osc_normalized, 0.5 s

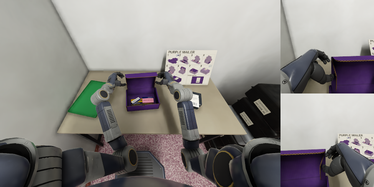R 588 -122 1004, 50 54 -68, 87 -30 40, 29, tips 14 26 123, 20 70 125, 4 72 125, -13 74 121, -27 76 109. L 580 118 1003, 53 -51 -68, -85 -35 -40, 43, tips 15 -16 125, 24 -74 125, 6 -74 125, -10 -40 66, -21 -39 59. Base. Head 0 52. Camera 108 -1 1459, 61 0 -79, 0 -100 0

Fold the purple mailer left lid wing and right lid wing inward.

[0.157, -0.029, 0.057, -0.056, -0.026, 0.128, -0.37, -0.001, -0.116, 0.002, 0.002, 0.088, 0.000, 0.000, 0.080, 0.007, 0.000, 0.076, 0.002, 0.001, 0.069, 0.000, 0.111, -0.028, 0.059, 0.052, -0.012, -0.037, -0.47, 0.004, 0.068, -0.009, 0.000, -0.042, 0.006, 0.000, -0.041, 0.004, 0.000, 0.000, 0.000, 0.000, 0.000, 0.000, 0.000, 0.000, 0.000, 0.000, 0.000]
